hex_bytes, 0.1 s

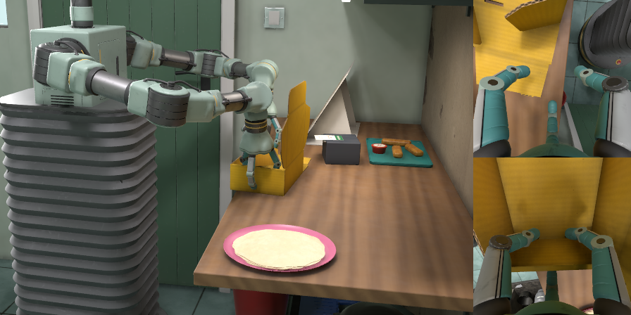R 68 522 1598, 6 99 13, 63 7 -77, 47, tips 0 -31 147, 28 16 147, -27 15 147. L 93 511 1934, -3 96 -28, -91 -14 -39, 80, tips 0 48 147, 42 -24 147, -43 -24 147. Base. Camera 558, 0 28 96, 100 -2 0

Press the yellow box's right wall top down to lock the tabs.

7FD7F978F7FA7D8761AC38008008008008008008008008008008008008008008006FE800800800800800800800800800800800800
